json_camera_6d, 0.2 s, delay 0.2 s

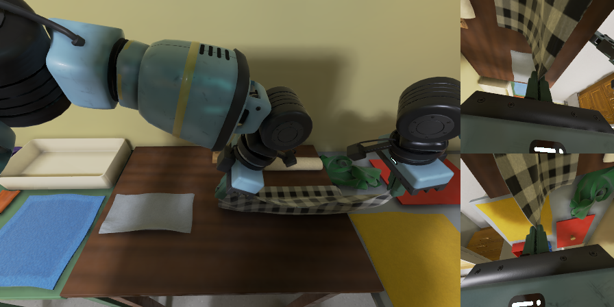R 357 77 404, 35 66 66, -2 -70 71, 2. L -19 82 402, -44 64 63, 0 70 -71, 2. Base. Head 0 45. Camera 1336, 0 -71 -70
{"right": {"position": [0.357, 0.077, 0.404], "rotation": [-0.936, 0.261, 0.235, -0.016, -0.700, 0.714], "gripper": 0.002}, "left": {"position": [-0.019, 0.082, 0.402], "rotation": [0.896, 0.319, 0.310, -0.004, 0.703, -0.711], "gripper": 0.002}, "base": [0.000, 0.000, 0.000], "head": [0.000, 0.779]}

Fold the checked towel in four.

{"right": {"position": [0.358, 0.173, 0.391], "rotation": [-0.938, 0.284, 0.201, -0.016, -0.611, 0.791], "gripper": 0.000}, "left": {"position": [-0.018, 0.178, 0.389], "rotation": [0.896, 0.355, 0.268, -0.003, 0.606, -0.795], "gripper": 0.002}, "base": [0.000, 0.000, 0.000], "head": [0.000, 0.778]}
